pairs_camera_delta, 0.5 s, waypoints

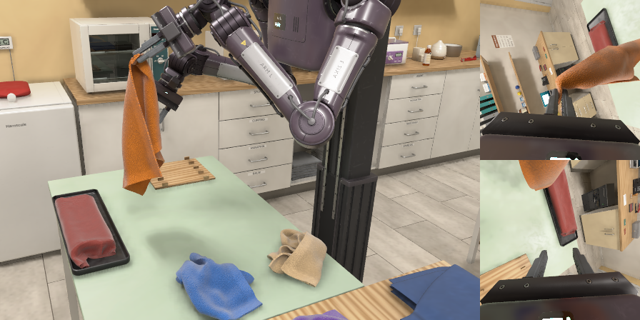R -284 -116 1398, -53 84 6, -79 -47 -40, 50. L -234 -246 1087, -84 52 13, 54 83 16, 6. Base. Camera 1482, 2 -93 -38

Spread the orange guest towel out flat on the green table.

R: position x=+0 y=-1 z=+0 | L: position x=+1 y=-1 z=+1 rotation rx=+0.0 ry=+0.3 rz=+0.4 grip=-1 | base forward=+0 left=+0 turn_left=+0.0
